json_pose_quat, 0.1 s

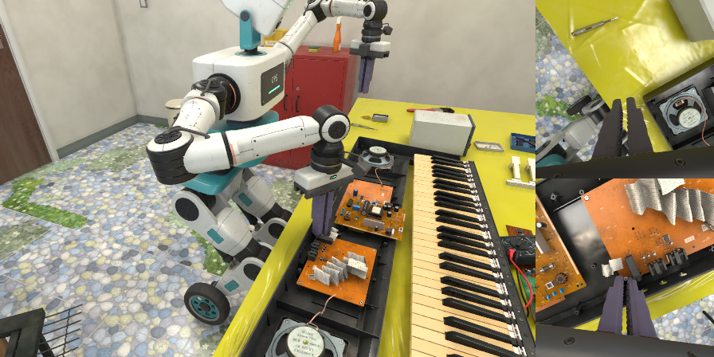R 403 -376 38, 0 0 -100, -59 -80 0, 6. L 400 270 207, 0 0 -100, 91 -42 0, 8. Base. Camera 506 -974 516, -32 81 -50, 93 36 0
{"right": {"position": [0.403, -0.376, 0.038], "rotation": [0.001, -0.950, 0.313, -0.001], "gripper": 0.006}, "left": {"position": [0.400, 0.270, 0.207], "rotation": [0.002, -0.844, -0.536, 0.000], "gripper": 0.008}, "base": [0.000, 0.000, 0.000]}

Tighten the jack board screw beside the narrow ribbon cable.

{"right": {"position": [0.404, -0.375, 0.038], "rotation": [0.001, -0.914, 0.405, -0.001]}, "left": {"gripper": 0.009}}
